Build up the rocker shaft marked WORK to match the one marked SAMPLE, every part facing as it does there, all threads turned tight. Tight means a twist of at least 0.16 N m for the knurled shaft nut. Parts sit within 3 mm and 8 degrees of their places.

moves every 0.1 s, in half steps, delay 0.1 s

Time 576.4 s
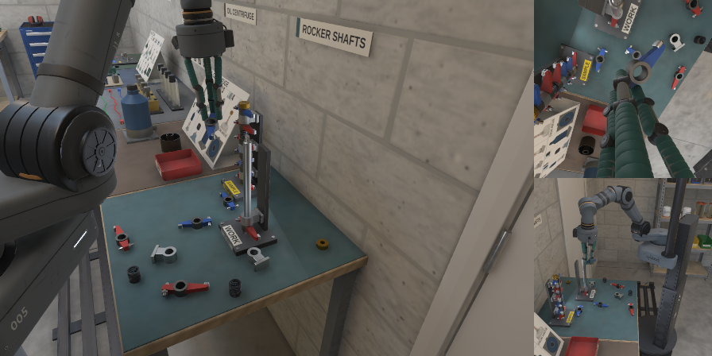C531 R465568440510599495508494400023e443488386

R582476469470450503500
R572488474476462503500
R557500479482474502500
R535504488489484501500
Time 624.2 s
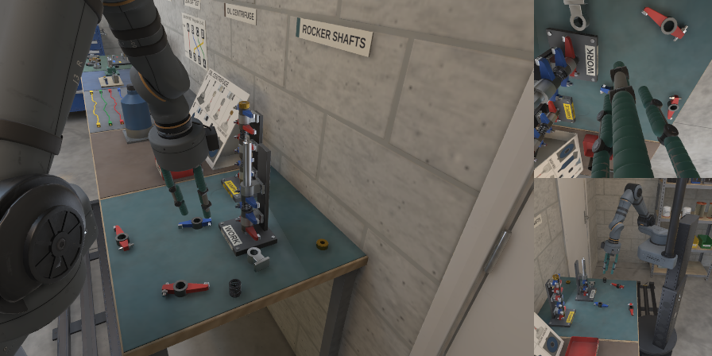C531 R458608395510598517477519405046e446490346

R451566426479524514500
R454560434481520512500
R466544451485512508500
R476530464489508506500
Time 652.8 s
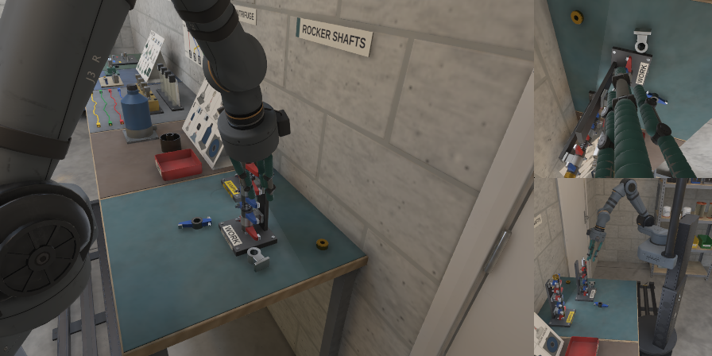C531 R495596396514594532474534410030e462484336

R497564497500566533500
R494566503497566530500e528540541
R495570506494566530500
R493570510493566529500
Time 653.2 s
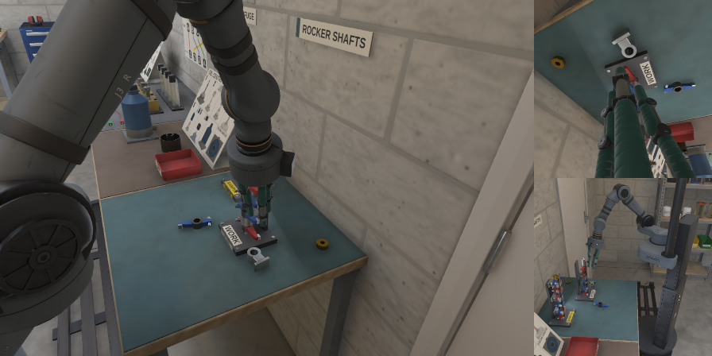C531 R494611396506596526426521436030e469492344

R491572513491564527500
R490572518490560526500
R492562517491550522500
R494546513494534513500
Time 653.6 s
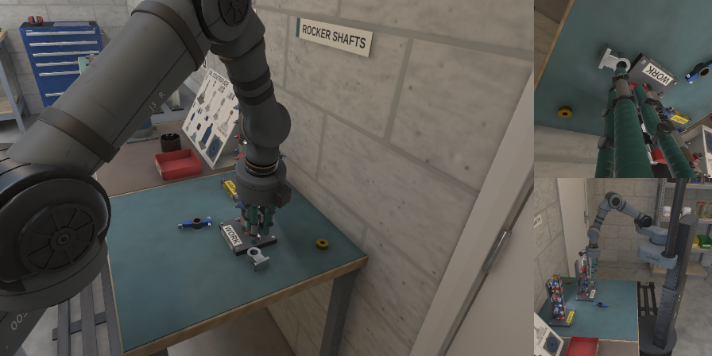C531 R492627399495598518403500477030e476503357

R496526507496520507500
R497510503
R499502501500502500500
hold
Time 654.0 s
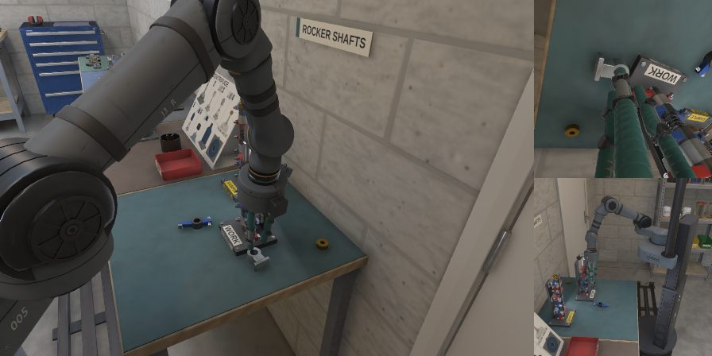C531 R491632400492598516401494490030e479509362

hold
R500508500500498500515
R497516500
R499524501
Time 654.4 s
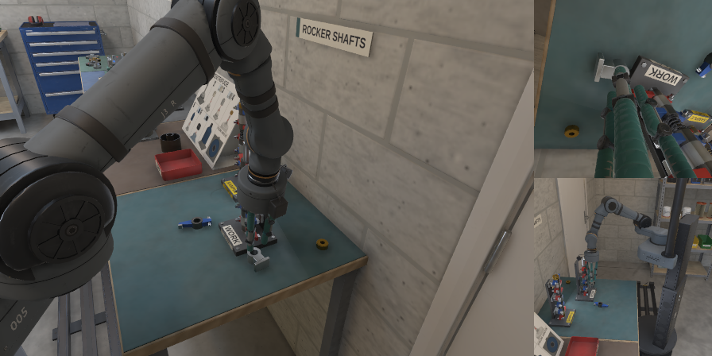C531 R491633400492598516401494489035e479510363

R499530501
R500534500
R500534500
R501526499
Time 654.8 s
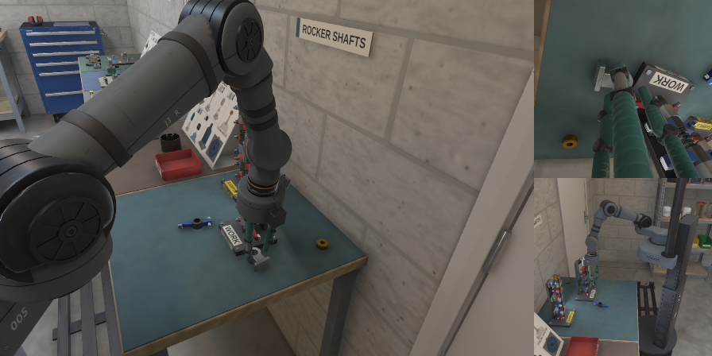C531 R491640401492598516401494489045e480515365

R501516499
R501508501
hold
hold
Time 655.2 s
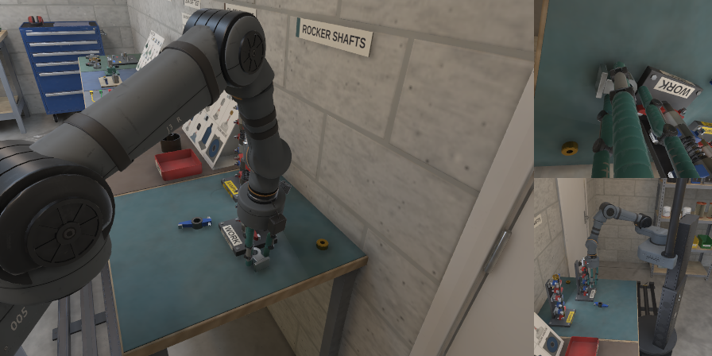C531 R491643401492598516401494489045e481518365

hold
R499498499500500500483
hold
R500500500
hold
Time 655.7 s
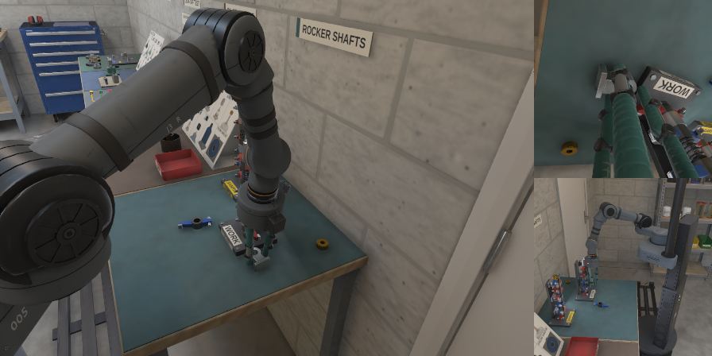C531 R491643401492598516401494489038e481518365

hold
hold
R500498500500500500492
R500478500501498499500
R501450499503496497500
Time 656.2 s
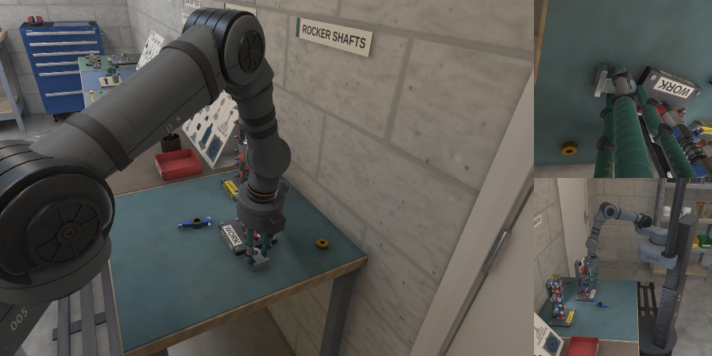C531 R491643401493598516401494489034e481518365

R508420488504482490500
R515400481508468483500
R520390478507458477500
R520390478504452474500
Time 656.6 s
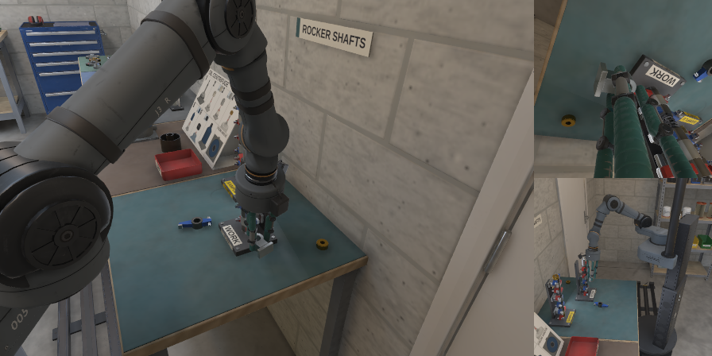C531 R493627399498598520403503476034e476504358

R518392486502448474500e462430441
R514392496497446476504e460442445
R507394507493446478500
R502396518489444482500
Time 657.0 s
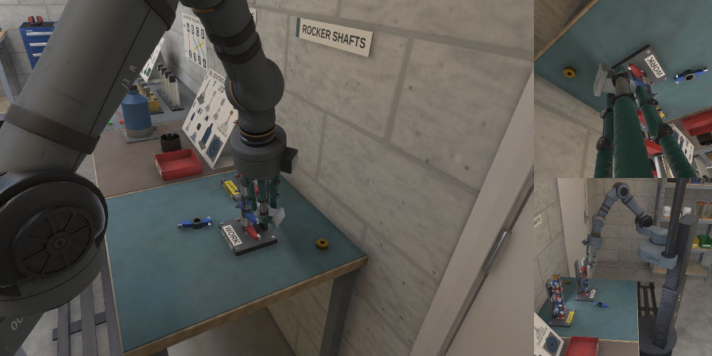C531 R496603395508597523421521443034e468488344

R496398531484442488500
R491402540481444494500
R483408552479446497500
R476416562477448501500
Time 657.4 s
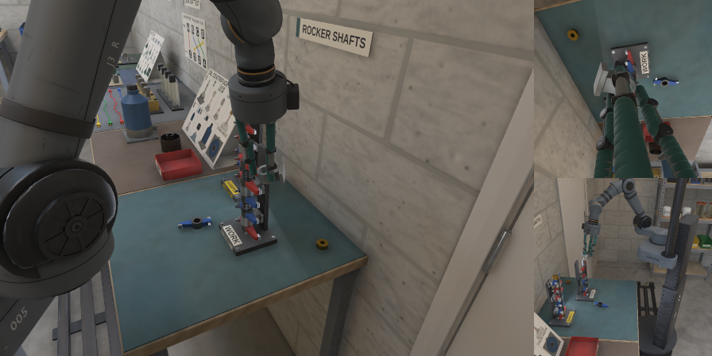C531 R496581401509598517454519414034e462482343

R468428574479452505500
R464446578482458505500
R469468567488468505500
R478488548492480503500
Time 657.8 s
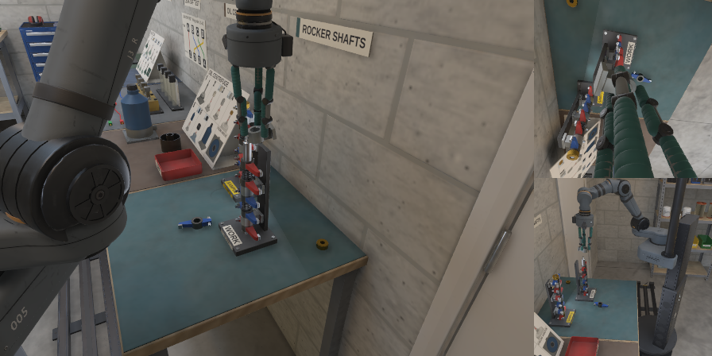C531 R490565415502600504487504401034e461485360

R489498525
R498500509500498500500
hold
hold
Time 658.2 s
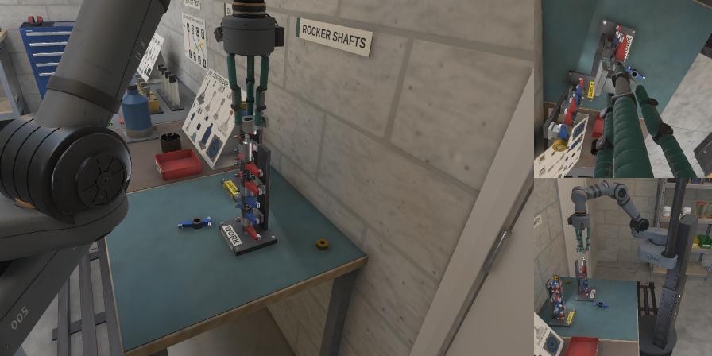C531 R487563422500600500495500400034e461488369

R496508507495492517500
R495516514489486530500
R498522517491490525500
R498524511
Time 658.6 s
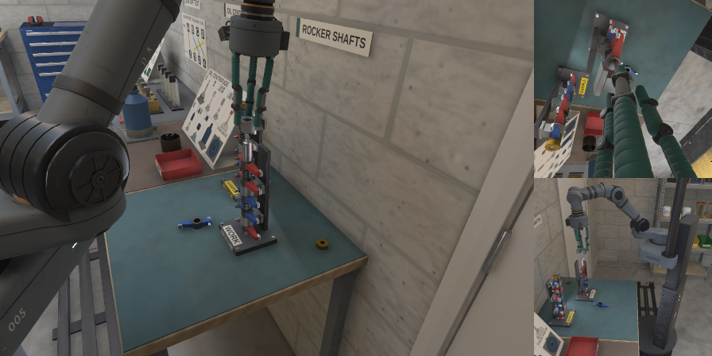C531 R486565423489599496501496400034e465493375

R496522502
R497522497
R500522500
R503520503
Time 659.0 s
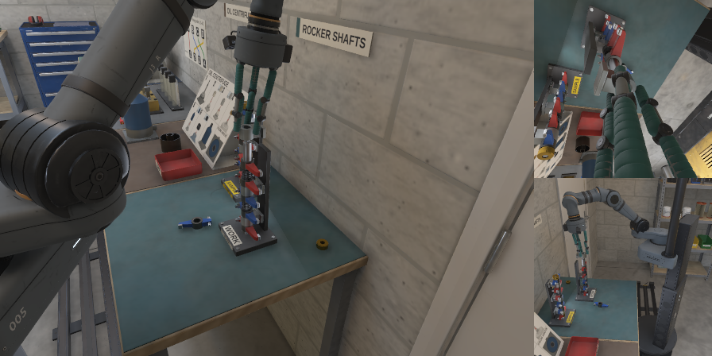C531 R485570424485599495503495400034e467496378

R501514501
R499510499
hold
hold
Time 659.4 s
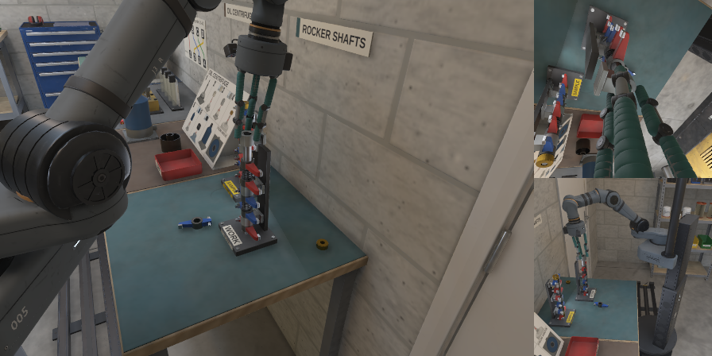C531 R486574424485599495503495400034e467497377

hold
R501514499
R501528499
R500538500
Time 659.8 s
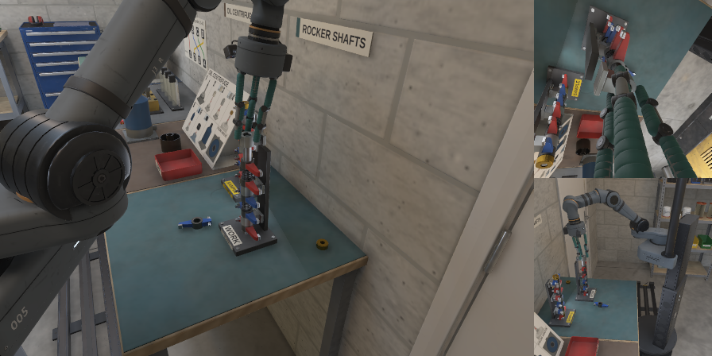C531 R486575424485599495502495400034e467497377

R499540499
R500532500
R500518500
R500508500
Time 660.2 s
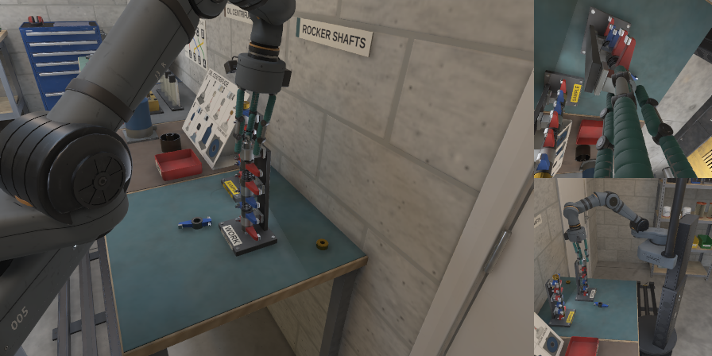C531 R486583424485599495502495400034e468499378

hold
hold
R500502500500498500512
hold
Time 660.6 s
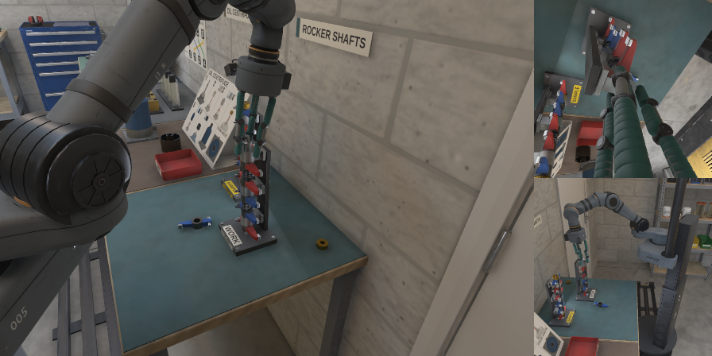C531 R486584424485599495503495400034e468500378

hold
hold
R496488496
R487470491
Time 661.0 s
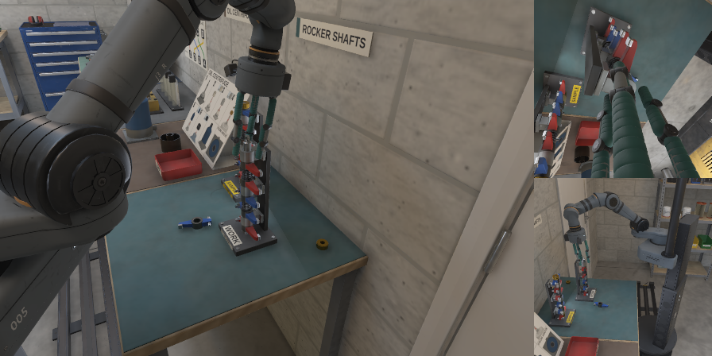C531 R486584424485599495503495400046e468500378

R472448483501498499500
R455428473507494495500
R439446472514490491500
R424490480519484488500
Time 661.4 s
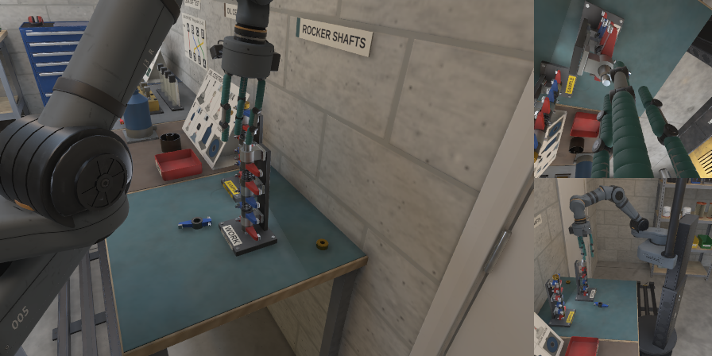C531 R479572420488599499506499400046e463491371

R423538498522478485500
R437572519522474482500
R452592529519470482500
R465600533515468484500e480530522
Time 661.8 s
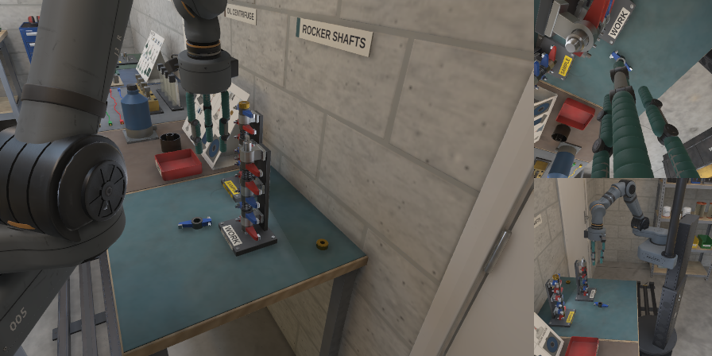C531 R463582421500599513524513404046e452484359

R478606534508466485500e488550546
R486610530498466490500e495558565
R489612530491468495500
R492614530484468499500
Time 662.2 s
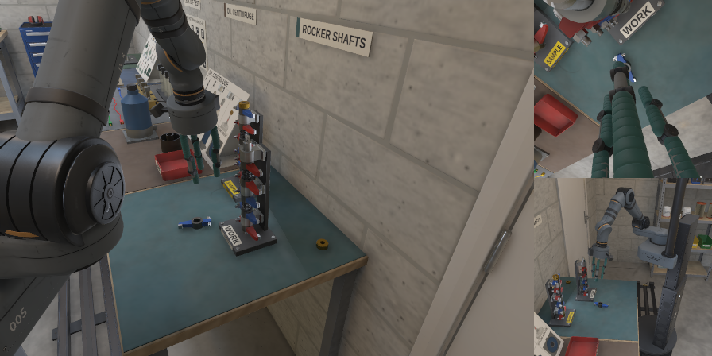C531 R458605428505598516549512413046e449493368

R494610527482470502500
R496606523483474504500
R497588519486480504500
R498564514489486503500
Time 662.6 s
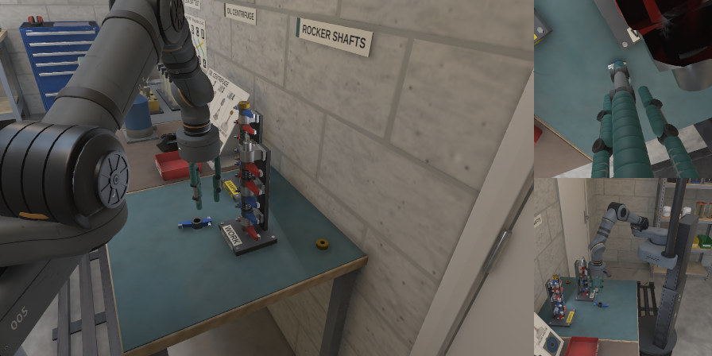C531 R457628433501600504566502424046e450510387

R500538508
hold
hold
R501500499500500500500
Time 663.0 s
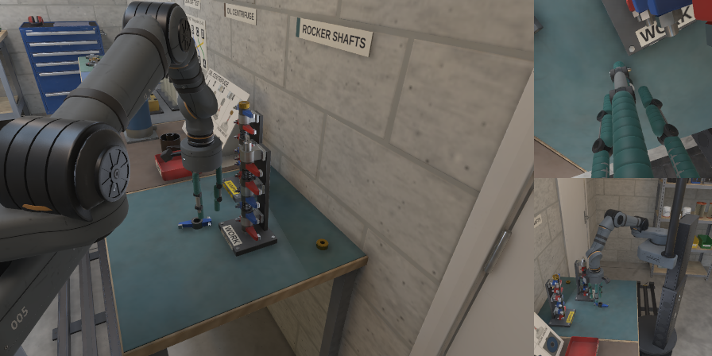C531 R456635435500600500569500427046e450519394

hold
hold
R500520500500500500490
R501540499
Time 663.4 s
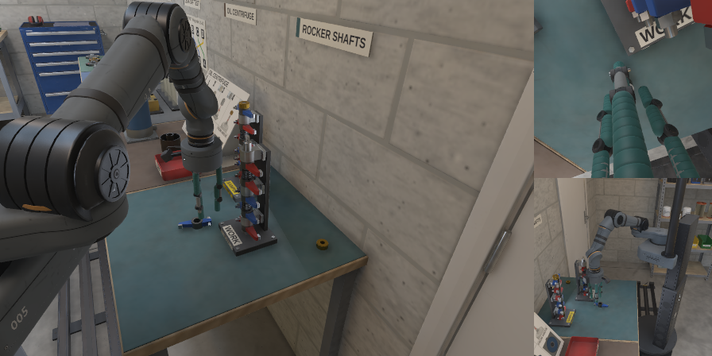C531 R457635435500600500569500427046e451519394

R501546499500502500500
R501542501
R500530500
R500516500
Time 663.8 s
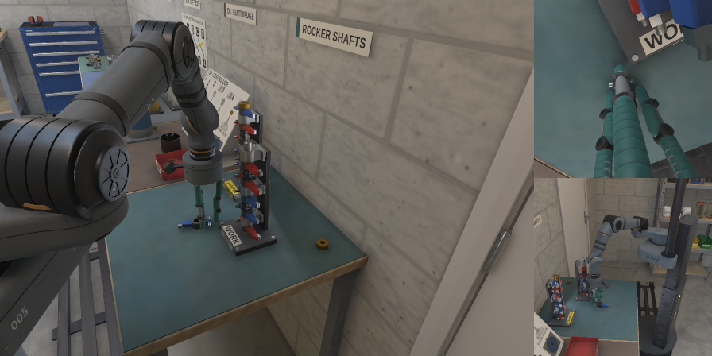C531 R457645434500600499568500427036e451525397

R500506500
hold
hold
R500500500500500500464
hold
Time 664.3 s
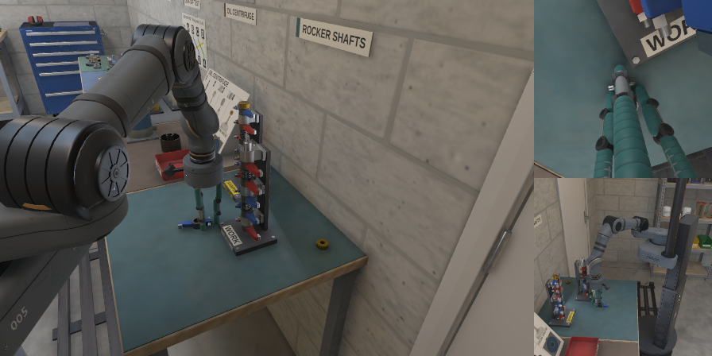C531 R457646434500600500568500427036e451527397

hold
hold
hold
hold
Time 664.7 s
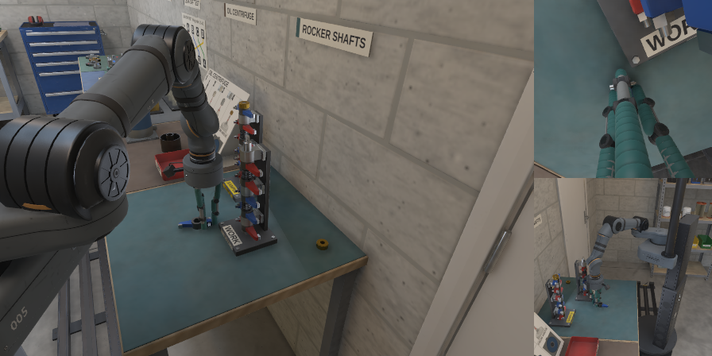C531 R457646434500600500568500427024e451527397

R500496500
R500476500501498499500
R500450500504494498500
R500420500508478497500
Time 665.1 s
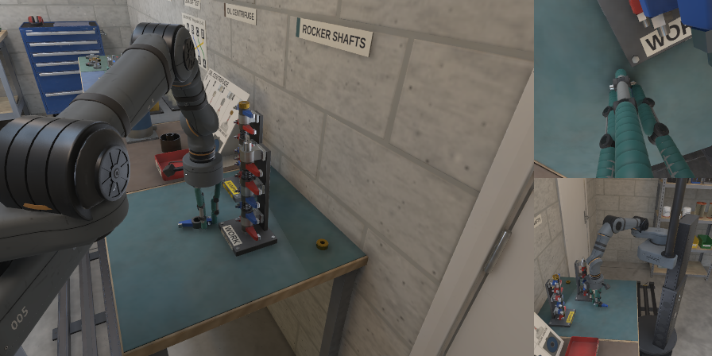C531 R457644434500600500569500427024e451525396

R500396503511460494500
R503390503512450489500
R504392504514444488500
R506396505512440487500
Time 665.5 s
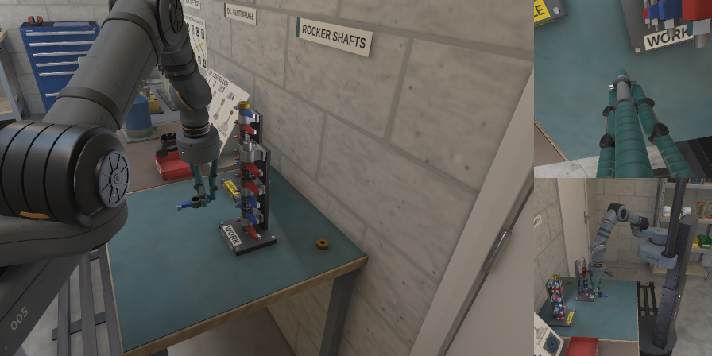C531 R457624435505599510585501448024e449509386

R507396507509438484500
R509400505503438484500
R510402507499438486500
R514404505495436488500
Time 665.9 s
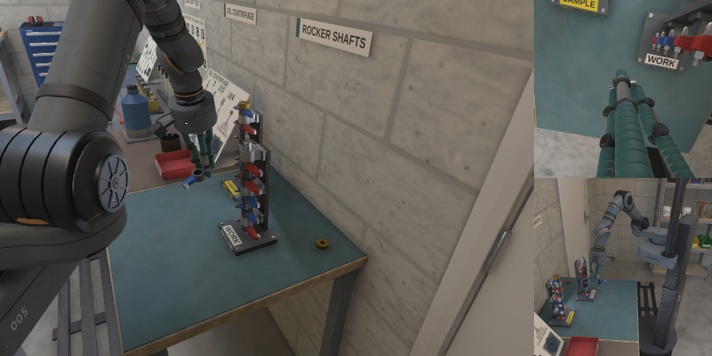C531 R459601436509598520599493491024e447494374

R520404505491436489500
R526406502487438491500
R534408501484438494500
R547418499481442497500
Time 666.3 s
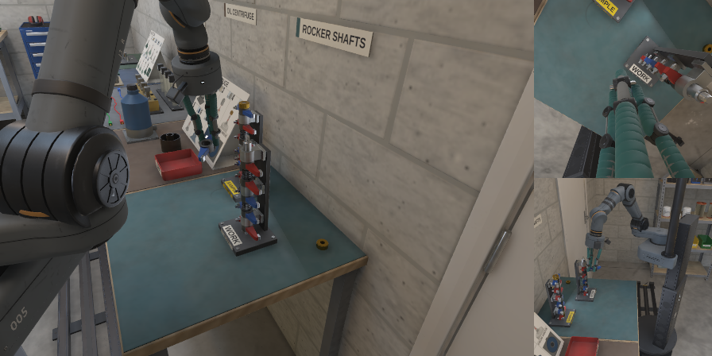C531 R463580436507598518591486538024e449487369

R562432497482446500500
R577458492483450501500
R584480487483456501500
R572500486487468502500
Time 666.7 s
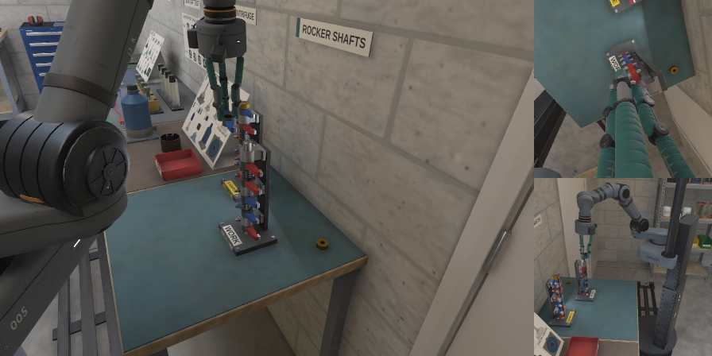C531 R475566435502600507568493573024e454488374

R549510490492478503500
R524508495
hold
R500498500500500497500
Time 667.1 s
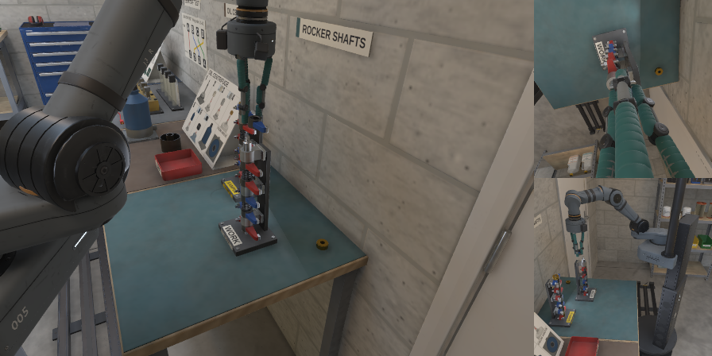C531 R487567433499600500554500584024e461494380

hold
R499500499
R487506494500496500500
R477514487499492499500
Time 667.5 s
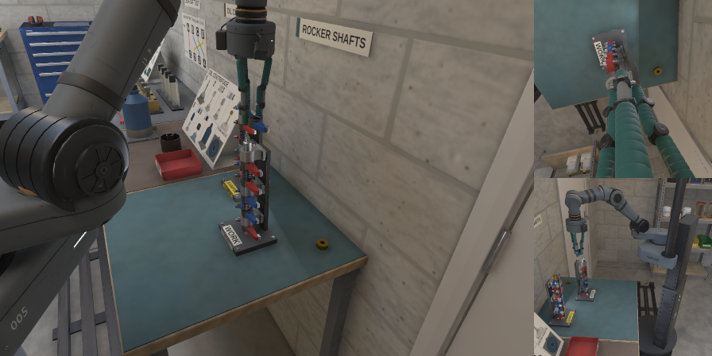C531 R487567433500600500554500584024e461494380

R477516487
R483516492
R493520496499500501500
R499524499
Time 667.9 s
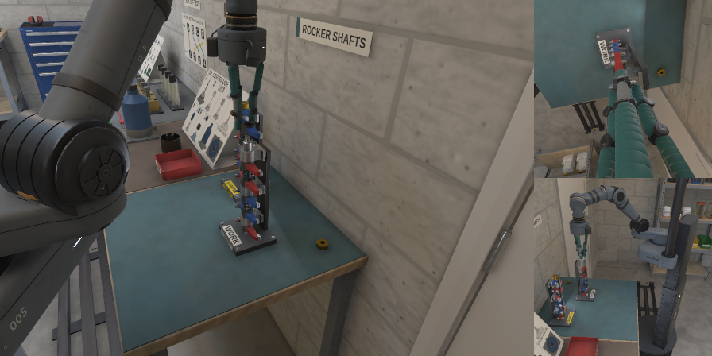C531 R482570431501600500551500586024e459492377

R500524500
R500522500
R500522500
R499526499
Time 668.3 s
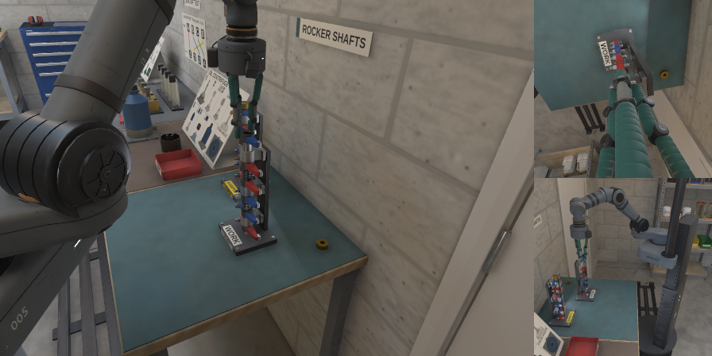C531 R482576431500600500551500586024e459493377

R501522499
R501514499
R500506500
hold
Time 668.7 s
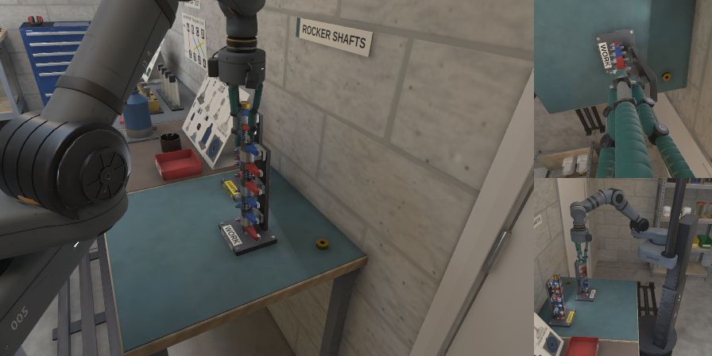C531 R482580431500600500550500586024e460494378

hold
R500500500500500500510
R500500500500500500506
hold
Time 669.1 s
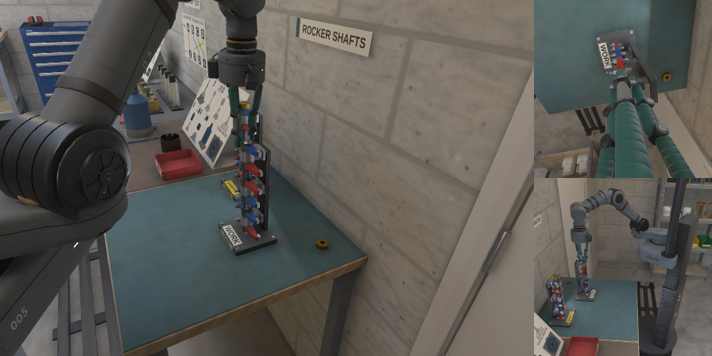C531 R482581431500600500551500586025e460494378

hold
R500496500
R500476500
R507452498
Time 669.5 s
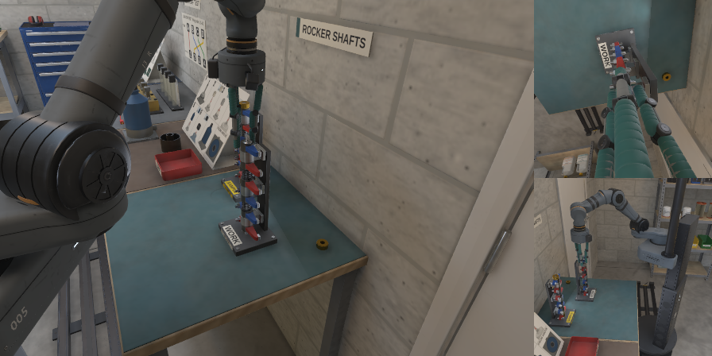C531 R482581431500600500551500586030e460494378

R537442495
R570448494
R599490489504498498500
R608540485510494492500
